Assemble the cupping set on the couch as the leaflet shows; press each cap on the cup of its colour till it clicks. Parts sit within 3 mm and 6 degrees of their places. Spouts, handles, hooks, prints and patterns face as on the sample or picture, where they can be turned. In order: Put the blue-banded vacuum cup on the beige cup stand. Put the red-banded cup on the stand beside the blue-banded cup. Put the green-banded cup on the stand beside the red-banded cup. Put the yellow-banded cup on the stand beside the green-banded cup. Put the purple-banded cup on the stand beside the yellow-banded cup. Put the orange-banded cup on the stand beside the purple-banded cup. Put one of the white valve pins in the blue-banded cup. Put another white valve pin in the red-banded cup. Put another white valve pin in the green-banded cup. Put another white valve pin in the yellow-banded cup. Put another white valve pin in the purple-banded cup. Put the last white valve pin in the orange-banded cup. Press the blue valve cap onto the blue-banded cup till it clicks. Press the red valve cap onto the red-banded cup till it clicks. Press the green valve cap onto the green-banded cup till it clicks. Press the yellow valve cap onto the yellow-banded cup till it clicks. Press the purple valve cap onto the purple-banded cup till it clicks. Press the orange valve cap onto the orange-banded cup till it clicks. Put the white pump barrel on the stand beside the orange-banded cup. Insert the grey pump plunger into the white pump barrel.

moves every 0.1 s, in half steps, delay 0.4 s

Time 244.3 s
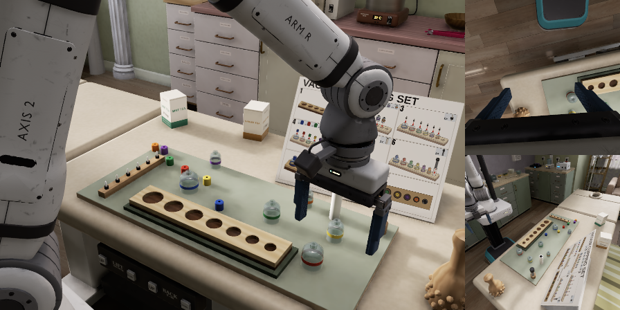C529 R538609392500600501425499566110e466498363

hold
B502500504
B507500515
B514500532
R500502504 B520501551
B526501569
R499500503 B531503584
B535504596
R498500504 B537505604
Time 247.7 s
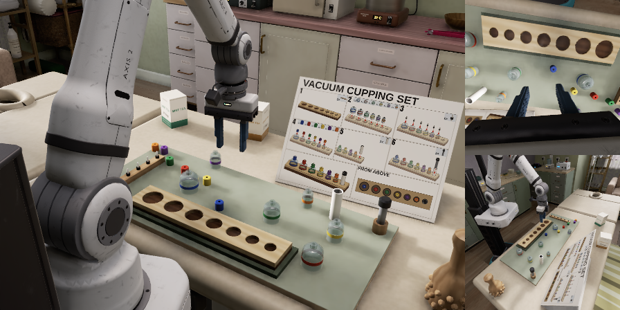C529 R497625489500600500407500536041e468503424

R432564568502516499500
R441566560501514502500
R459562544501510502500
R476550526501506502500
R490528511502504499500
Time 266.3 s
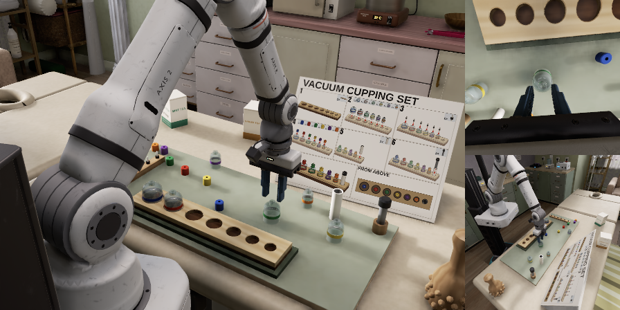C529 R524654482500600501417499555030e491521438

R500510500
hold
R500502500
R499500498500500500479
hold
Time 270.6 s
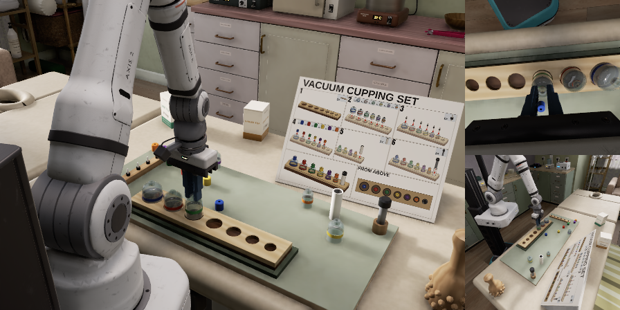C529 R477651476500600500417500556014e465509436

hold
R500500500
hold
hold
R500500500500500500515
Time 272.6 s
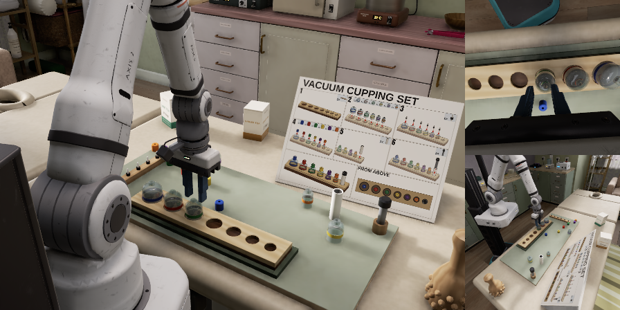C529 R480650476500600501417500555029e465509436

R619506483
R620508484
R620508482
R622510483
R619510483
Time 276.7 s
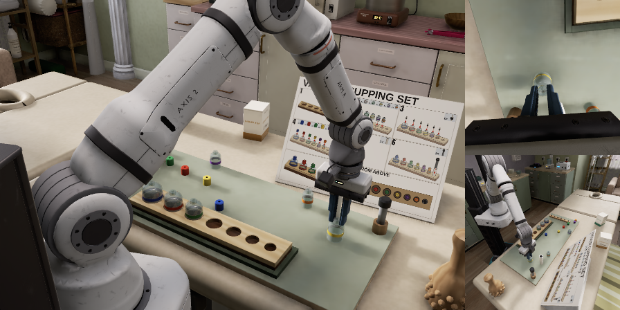C529 R560658464500600501417499555014e511528428

R379486507
R381492506
R381494506
R380496508
R379498507
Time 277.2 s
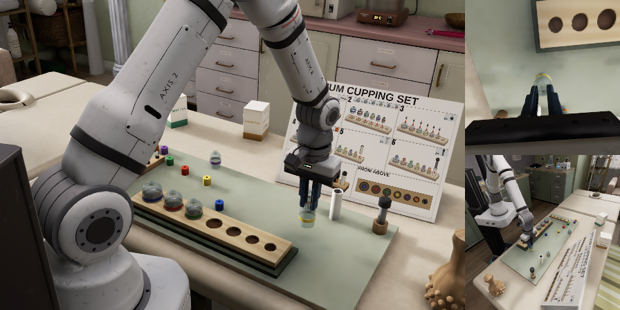C529 R540648466500600501417500555014e497516426

R382502507
R388504506
R412510505
R438514503
R471512502
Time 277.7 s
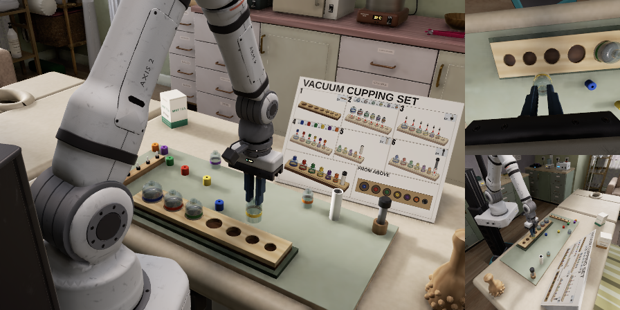C529 R509647467500600500417500555014e481509428

R488506500
hold
hold
hold
R503502501
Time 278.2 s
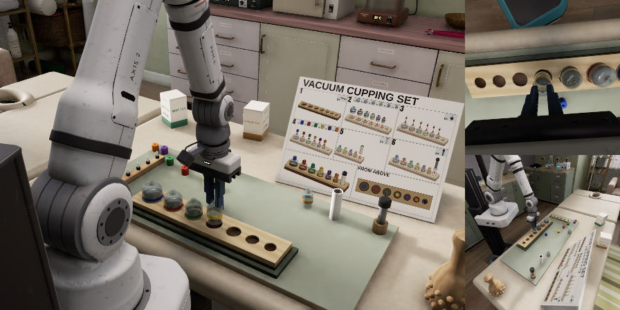C529 R490649468500600500417500555014e471507431

R500504500
R500508500
R500510500
R500512500
R500512500
R500512500
R500512500
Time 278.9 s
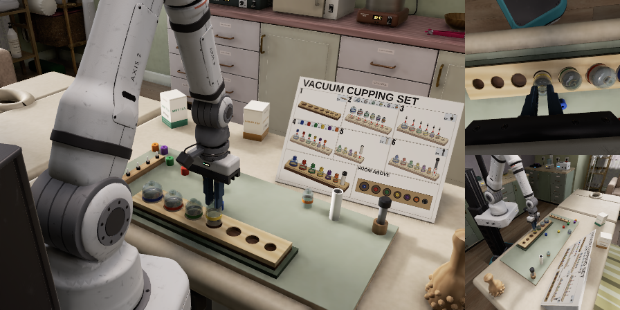C529 R489650468500600500417500556014e472508431

R500510500
hold
hold
hold
R500500500500500500515
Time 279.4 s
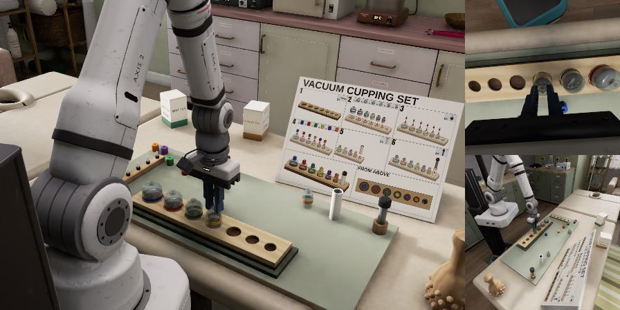C529 R489654469500600500417500556014e473510434

hold
hold
hold
hold
hold
hold
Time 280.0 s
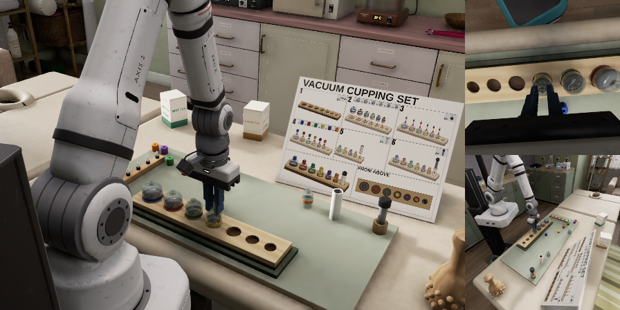C529 R489654469500600500417500556014e473510435

hold
R500490500
R501480502
R500470519
R500468545
R498476577
R497486598
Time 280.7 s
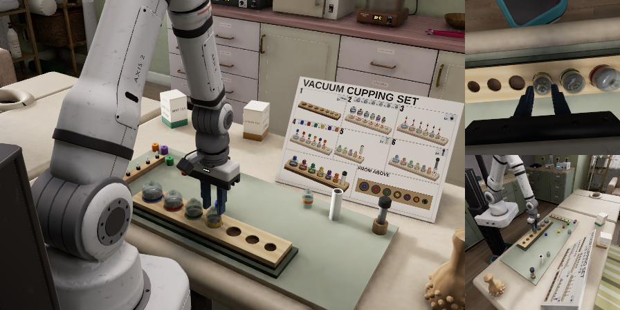C529 R489653469500600500417500556029e473510434

R496496611
R496500615
R495504614
R497506613
R497508613
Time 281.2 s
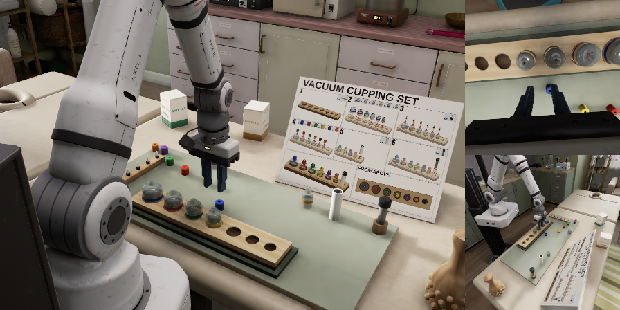C529 R489648485500600500417500555029e470510436

R498510614
R495512614
R497512613
R498514610
R498516603
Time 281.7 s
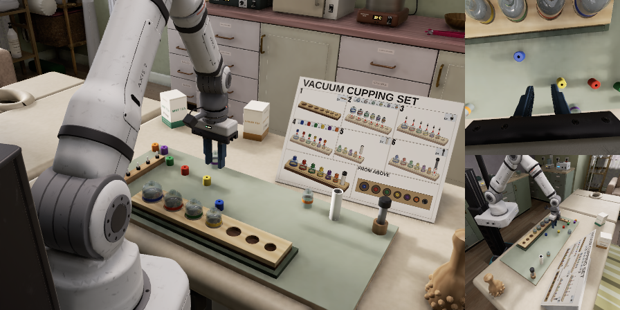C529 R488649514500600500417500555029e470522450

R497520582
R497520556
R498514527
hold
hold
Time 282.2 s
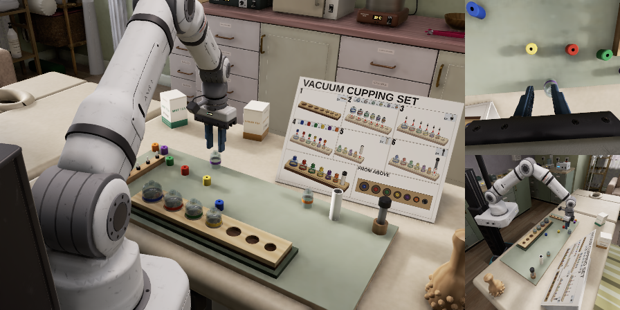C529 R487652539499600500417500555029e469539465

hold
hold
R500504500
R500510500
R500516500
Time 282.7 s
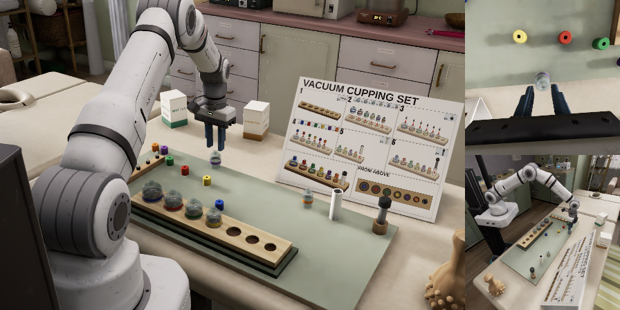C529 R487655546499600500417499555029e469547470

R500516500
R500514500
R500510500
R500506500
hold
R500500500500500500480
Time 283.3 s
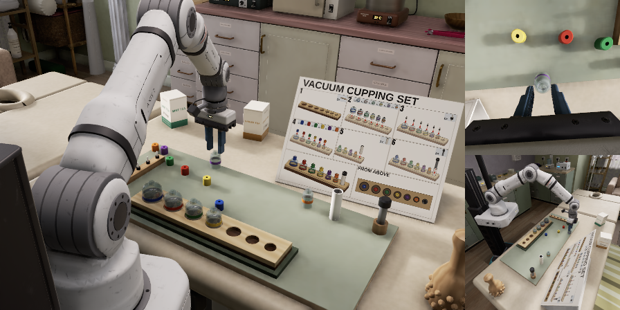C529 R487658546499600500417499555029e469548470

hold
hold
hold
hold
hold
